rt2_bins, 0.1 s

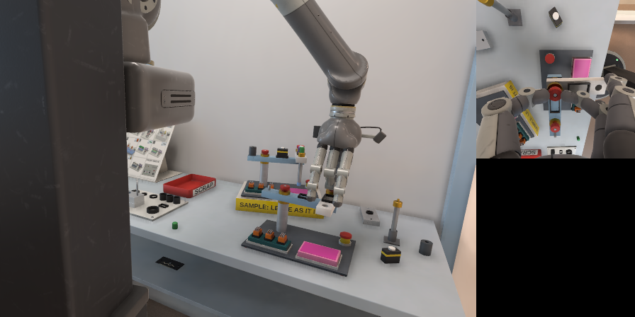R 426 -367 162, -2 1 -100, -96 28 3, 18, tips 0 -22 157, 30 98 175, 0 19 159, -30 94 176. Base. Camera -337 -290 385, 95 22 -21, 23 -97 4

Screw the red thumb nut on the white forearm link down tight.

0 128 128 128 128 128 99 249 128 128 128 128 127 128 128 129 128 128 128 128 128 128 128
